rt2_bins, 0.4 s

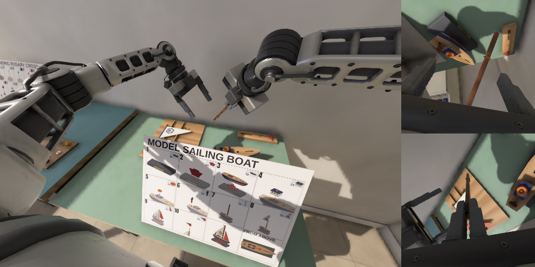R 501 61 1119, 52 34 -78, -39 -72 -58, 6. L 544 177 1062, -2 -61 -79, 90 -36 25, 93. Base. Head 19 44. Camera 118 27 1344, 68 24 -69, 33 -94 0

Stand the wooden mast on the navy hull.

0 122 104 162 85 193 55 254 142 197 71 193 128 207 39 128 128 128 128 128
